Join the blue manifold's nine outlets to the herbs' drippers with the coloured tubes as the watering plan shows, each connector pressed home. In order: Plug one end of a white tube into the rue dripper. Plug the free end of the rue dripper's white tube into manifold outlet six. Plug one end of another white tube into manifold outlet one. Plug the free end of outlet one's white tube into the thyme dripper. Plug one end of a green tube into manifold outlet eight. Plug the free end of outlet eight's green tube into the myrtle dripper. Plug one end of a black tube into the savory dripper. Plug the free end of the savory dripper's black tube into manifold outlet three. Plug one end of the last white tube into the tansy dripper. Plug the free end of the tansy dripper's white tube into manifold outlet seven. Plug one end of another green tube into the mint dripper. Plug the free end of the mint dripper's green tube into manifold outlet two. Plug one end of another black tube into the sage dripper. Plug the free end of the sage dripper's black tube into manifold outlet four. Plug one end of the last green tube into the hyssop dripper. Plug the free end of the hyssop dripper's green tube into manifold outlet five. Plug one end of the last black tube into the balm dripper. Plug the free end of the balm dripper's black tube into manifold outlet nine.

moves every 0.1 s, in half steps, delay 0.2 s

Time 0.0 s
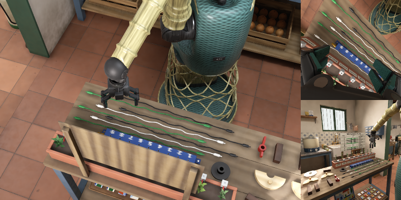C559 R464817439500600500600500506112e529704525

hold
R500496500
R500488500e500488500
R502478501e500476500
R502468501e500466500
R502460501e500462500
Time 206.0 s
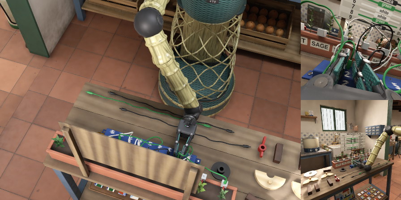C559 R526863401466502406406500534041e495759495

hold
R506498513
R512496536
R520492556502500494500e496480505
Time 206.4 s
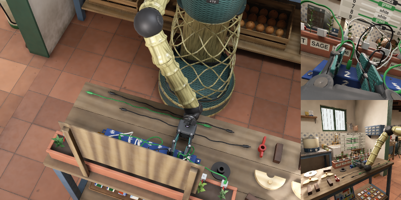C559 R526863402466502406406500534044e495759495

R525488567506502485500e488472509
R525486560509502476500
R518486543513502471500
R511486529516504468500
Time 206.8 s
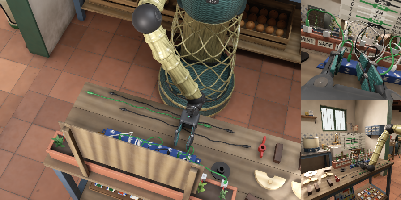C559 R531861416466510406407508535044e491754497

R510484525517504466500
R511480528519502466500e415498535
R511474528521502467500e409500539
R507472528521504467500
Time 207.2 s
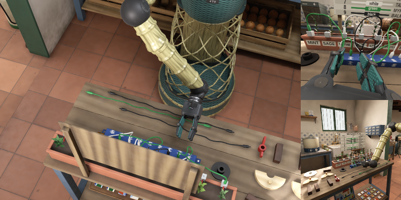C559 R534858422468530410412526540044e477750503

R511468528522506470500
R517464530524506470500
R519460530524506470500
R526464529523508472500
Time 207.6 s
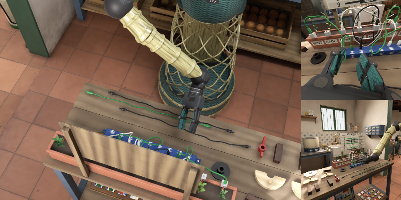C559 R536852428473549417420537548044e466747509

R538466518525510473500
R550474503527512474500
R559482490528514476500
R562490482527516478500
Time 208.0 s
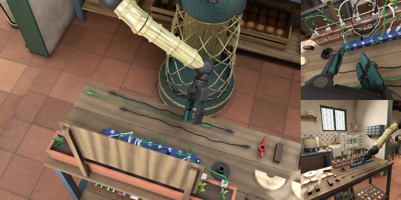C559 R544844433481570431435544562044e461741514

R566494477525518479500
R568496476525520479500
R570496477526522482500
R568494476523522483500
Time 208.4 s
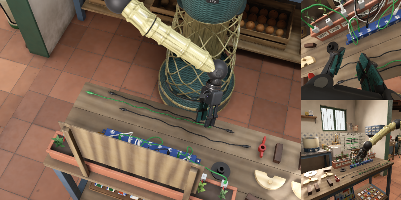C559 R558842428485585449452539578044e470743508

R571494475523524483500e569506470
R571496475523526485500e573510469
R571494475520528486500e569522470
R571494475518530485500
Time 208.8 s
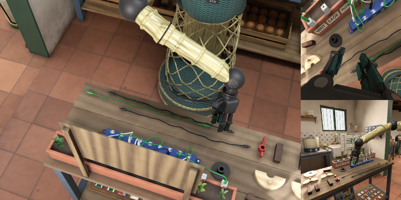C559 R574841423488594468472528592044e485745501

R572494473516530487500
R574496474516530487500
R574500474516530487500
R567514475513532488500
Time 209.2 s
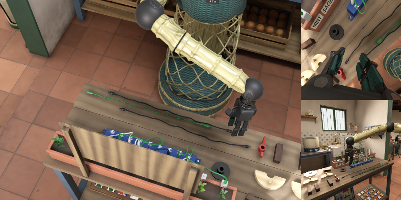C559 R590840417493598484497516599044e500752495

R552534481513532488500
R536552488511532487500
R517566494509530488500
R505562498505522491500
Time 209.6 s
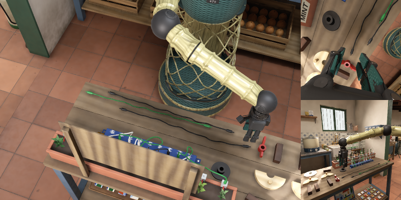C559 R602847413500600496523504597044e513762491

R502546501502512494500
R502528501
R500516500498502499500
R500508500
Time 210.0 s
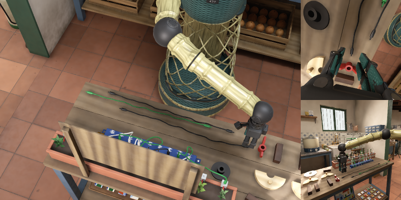C559 R603858412504600499533500594044e514770491

R499502502500500500500
hold
hold
R500500500
R496510501500496500476
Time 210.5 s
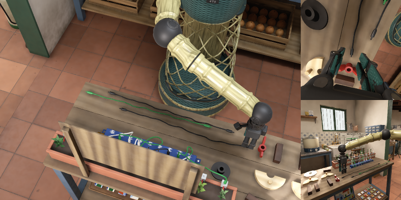C559 R603859412504600498534500594044e514770490

R490528505500488500500
R485542507500484500500
R482548508500482500500
R483544505500484500500
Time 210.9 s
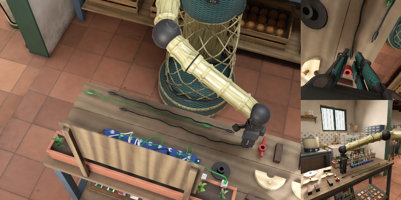C559 R601864413504600499527500596020e512773490

R490536503500486500500
R497528503500490500500
R500522500
R500514500
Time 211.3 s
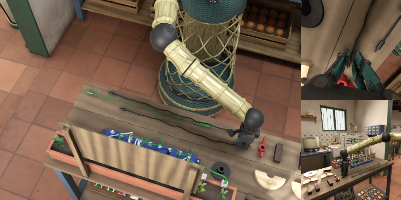C559 R599873414504600499516500599020e510778490

R500506500
hold
hold
R500504500500500500480
hold
